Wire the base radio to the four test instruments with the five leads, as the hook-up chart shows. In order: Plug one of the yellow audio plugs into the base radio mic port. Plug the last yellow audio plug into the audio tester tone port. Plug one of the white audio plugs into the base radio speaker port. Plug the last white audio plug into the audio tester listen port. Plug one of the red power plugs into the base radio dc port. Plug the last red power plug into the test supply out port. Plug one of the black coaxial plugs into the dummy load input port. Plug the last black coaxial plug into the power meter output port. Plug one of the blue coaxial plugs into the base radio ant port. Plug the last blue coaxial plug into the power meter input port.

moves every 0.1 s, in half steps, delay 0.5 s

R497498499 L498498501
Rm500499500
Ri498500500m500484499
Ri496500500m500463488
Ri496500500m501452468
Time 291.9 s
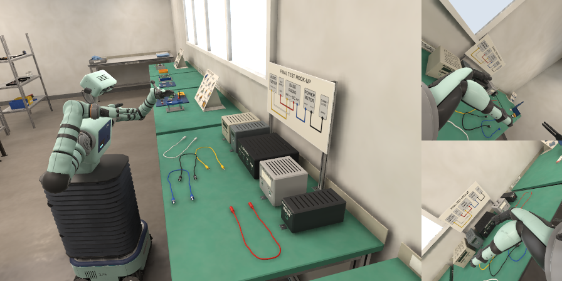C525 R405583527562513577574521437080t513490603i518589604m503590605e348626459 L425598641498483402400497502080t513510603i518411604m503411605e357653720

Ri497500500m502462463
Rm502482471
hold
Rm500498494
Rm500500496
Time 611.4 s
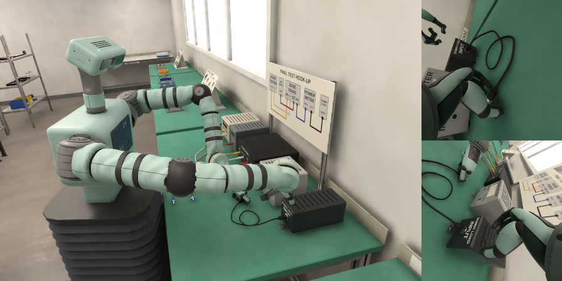C525 R557643434536593503503495600015t514520591i514559592m505537562e475586388 L520675475517597518428500570015t514480591i514441592m505464562e483573527

L496498500
Li501505500
Li500505500
Lt500498499i500505500
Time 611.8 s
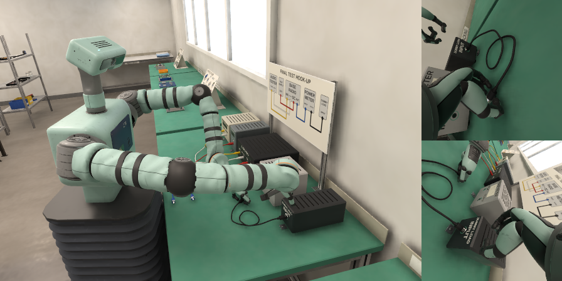C525 R557643434536593503503495600015t514520591i514559592m505537562e475586388 L519675475516597518427500568015t514480591i514441592m505464562e483573527

Lt500498499i500505500
Lt500497500
Lt500498499i501503498
Lt500494497i501506496m500500498
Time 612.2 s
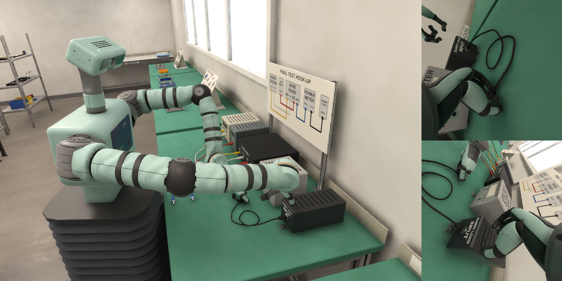C525 R557643434536593503503495600015t514520591i514559592m505537562e475586388 L519675475516597518426500567008t515476591i515447592m505464562e483573526

Lt501490495i502510494m500500497
Lt501491495i502509495
Lt501490495i502510495m500500497
Lm500500497
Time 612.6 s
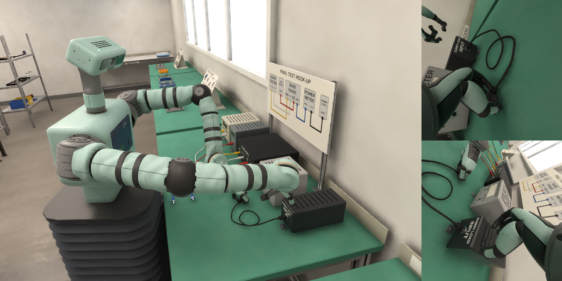C525 R557643434536593503503495600015t514520591i514559592m505537562e475586388 L519675475516597518426500567005t515475591i515450592m505464562e483573526

Lt501490496
L498494501m500500497
L500480500500502500500
L502466499500506500500
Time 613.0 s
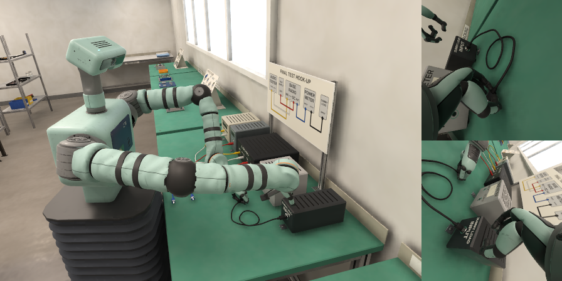C525 R557643434536593503503495600015t514520591i514559592m505537562e475586388 L519675475516597518426500567003t515473590i516451591m506464559e483573526

L507464497499516498500m500500498
L512468493500528500500
L521474487500536500500
L526482485500538500500
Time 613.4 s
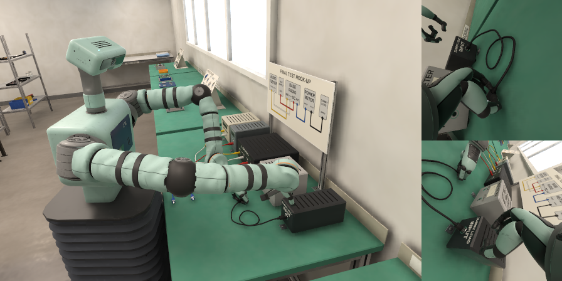C525 R557643434536593503503495600015t514520591i514559592m505537562e475586388 L519675475516597518426500568003t514473590i516451591m506464556e483572526

L530486484500538500500t502490496m500499499
L532488483500536500500
L532492487498536501500
L531494492498536501500
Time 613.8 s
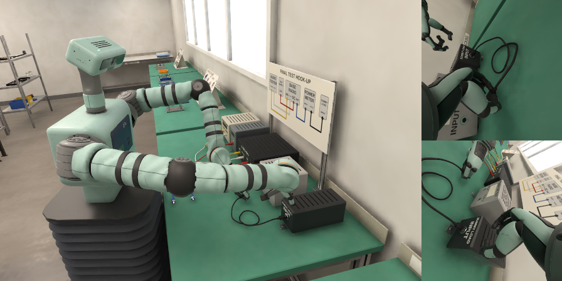C525 R557643434536593503503495600015t514520591i514559592m505537562e475586388 L521668474519597515438500578003t514473590i516451591m506464554e482567528

L528494495500530500500
L523496497500522500500
L520496501
L519498503499502498500
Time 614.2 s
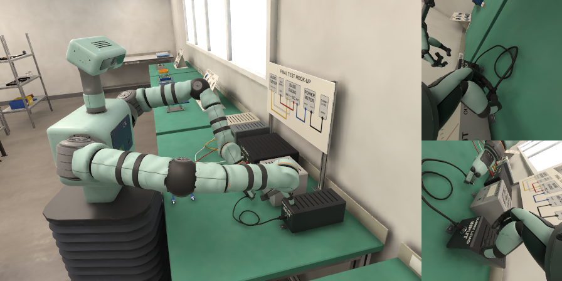C525 R557643434536593503503495600015t514520591i514559592m505537562e475586388 L529666470523597510462499593003t515473590i516451591m506463553e482568526

L512498504
L505498502
hold
L501496502
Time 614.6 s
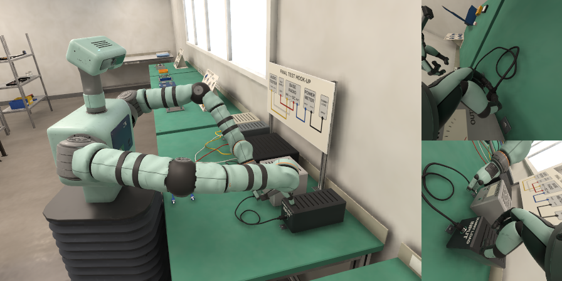C525 R557643434536593503503495600015t514520591i514559592m505537562e475586388 L535666468524597505482499598003t515473590i516451591m506463553e482572524

hold
hold
L496498501
hold
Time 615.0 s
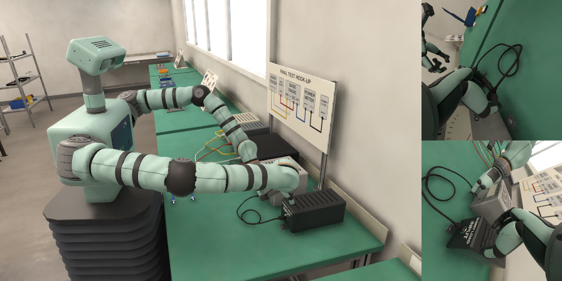C525 R557643434536593503503495600015t514520591i514559592m505537562e475586388 L538666469524597505482500598003t515473590i516451591m506463553e483573523

hold
L501498504
L507498508
L507498506
L503498503
L503498503
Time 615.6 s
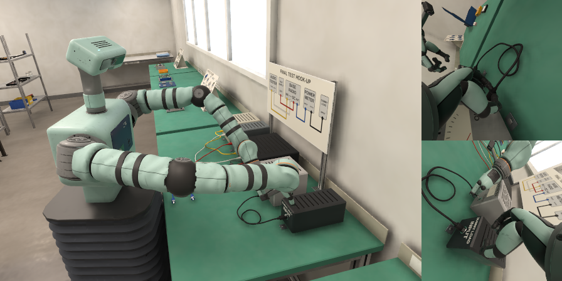C525 R557643434536593503503495600015t514520591i514559592m505537562e475586388 L538666469524597505482500598003t515473590i516451591m506463553e483574523

hold
L501496502
L503496503
L503498503
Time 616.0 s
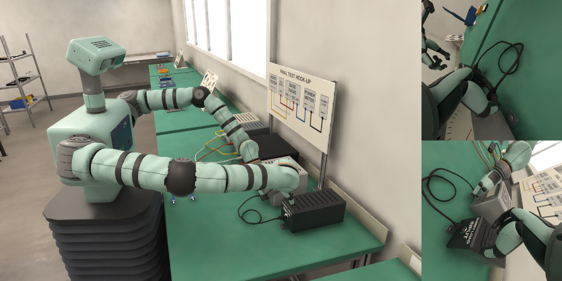C525 R557643434536593503503495600015t514520591i514559592m505537562e475586388 L540666470524597505482500598003t515473590i516451591m506463553e483575523

L505498502
hold
L501496504
hold
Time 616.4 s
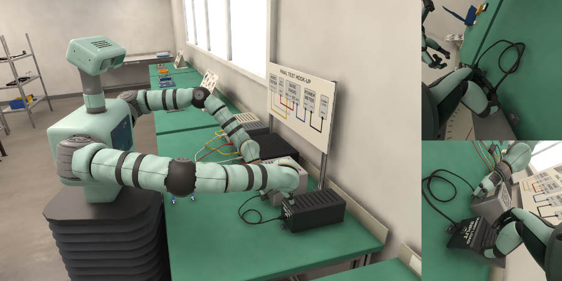C525 R557643434536593503503495600015t514520591i514559592m505537562e475586388 L541666470524597505482500598003t515473590i516451591m506463553e483575523

hold
L503498503t501488494i502512493
L505500507t502483491i503516489
L506498509i503517489
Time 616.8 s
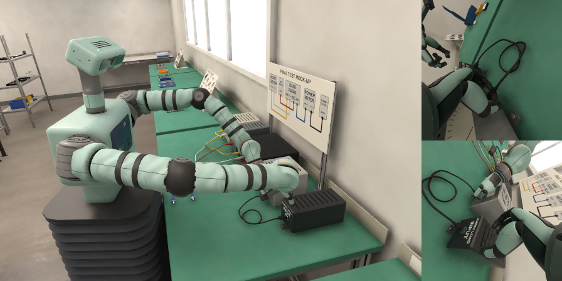C525 R557643434536593503503495600015t514520591i514559592m505537562e475586388 L541666470524597505482500598003t516473590i516451591m506463553e483576523

L507494508t502482491
L509492505i503518489
L510492504
L510494504
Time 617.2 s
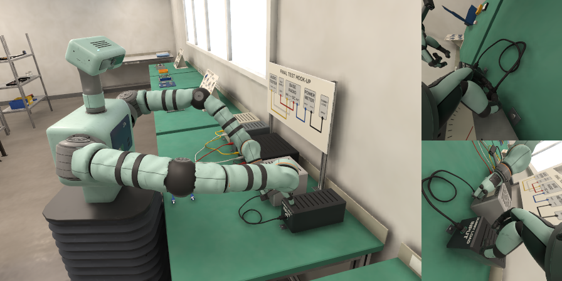C525 R557643434536593503503495600015t514520591i514559592m505537562e475586388 L542667470524597505482500598003t516473590i516452591m506463553e483577523

L510498504
L511500506
L513500510
L513496512
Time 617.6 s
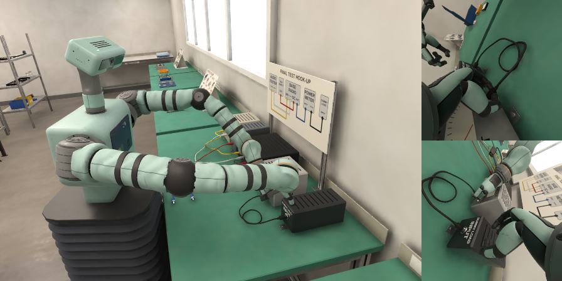C525 R557643434536593503503495600015t514520591i514559592m505537562e475586388 L542666470524597505482500598002t516472590i516451591m506463553e483577522

L513494512
L511494511
L512494508
L512496508
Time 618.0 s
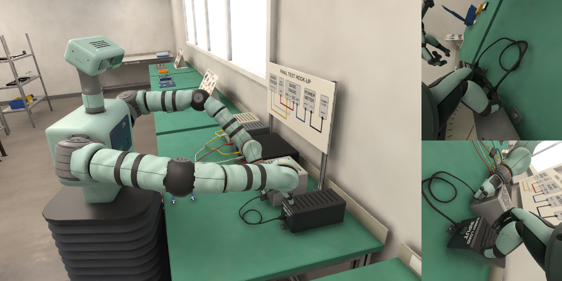C525 R556643434536593503503495600015t514520591i514559592m505537562e475586389 L543667470524597505483500598002t518472590i516452591m506463553e483578522

hold
L510500509
hold
hold
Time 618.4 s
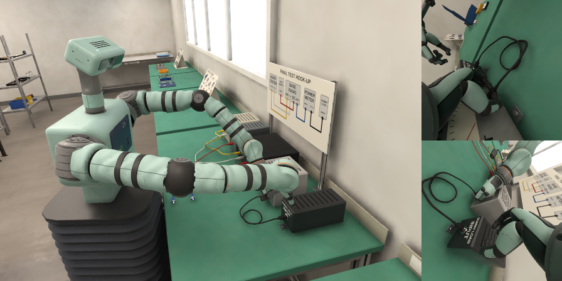C525 R556643434536593504503495600015t514520591i514559592m505537562e475586389 L544666470524597505483500598002t518472590i516451592m506463553e483578521

L503498507
L497498503
L494498502
L490496502
L490496502
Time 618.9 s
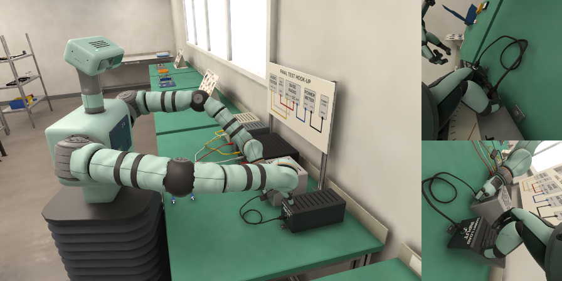C525 R556643434536593504503495600015t514520591i514559592m505537562e475586389 L544666470524597505482500598002t518472590i516451591m506463553e483578521

L489496500
L489496500
hold
hold
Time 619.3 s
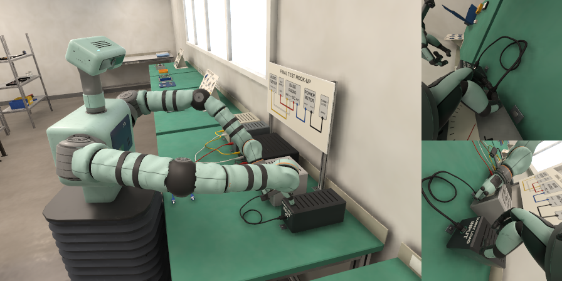C525 R557644434535593503503495600015t514520591i514559592m505537562e475586388 L543666470525597505482500598002t516472590i516451592m506463553e483576522

L501496502
L508496503
hold
L503496503500500500500t501487493i503514491
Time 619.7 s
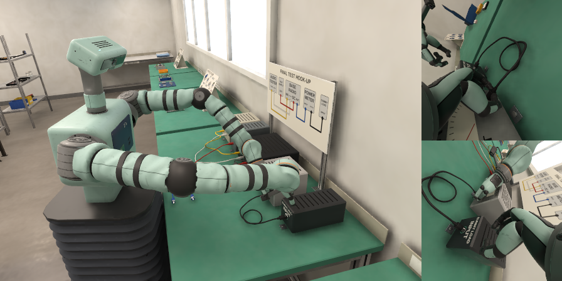C525 R557644434535593503503495600015t514520591i514559592m505537562e475586388 L543666470525597505482500598002t515472590i515451592m506463553e483576523

L501498502t500495498i501505498
L497498503t500501500i500499500
hold
Lt500502500i500499500
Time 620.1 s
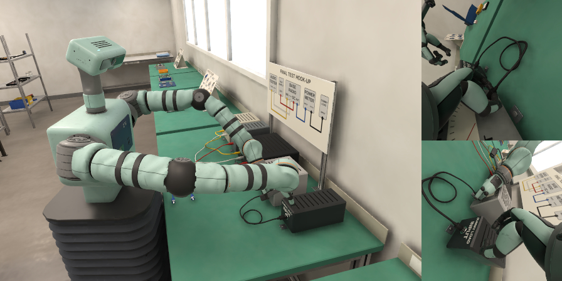C525 R556643434536593503503495600015t514520591i514559592m505537562e475586388 L543666470524597505482500598002t516472590i515451592m506463553e483577522

Lt500503500i500499500
L498494501t499506500i499494499m500500501
L496482501497500499500t498508502i499491499m500501505
L496468501494498496500t498505501i499492499m500500505
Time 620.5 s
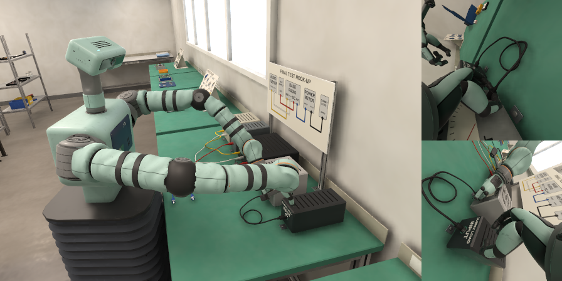C525 R557643434536593503503495600015t514520591i514559592m505537562e475586388 L543666470524597505482499598005t516473590i515449593m506463553e483577522

L495460504488498492500t498502500i499497499m500500505
L494454507483498490500m500500505
L492440512485496489500i500501500
L489432515488494492500m500500503
